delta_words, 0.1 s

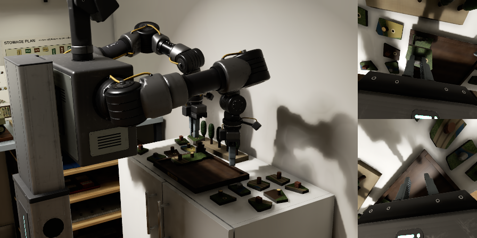R 173 619 1599, -1 100 0, -5 0 -100, 36. L 45 570 1766, -1 100 0, 48 1 -88, 16. Base. Camera 1481, -1 28 96, 100 3 0

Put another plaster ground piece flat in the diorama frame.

R right 57 near 36 cw 15 L right 37 down 17 near 45 ccw 1 close 16 B500500500
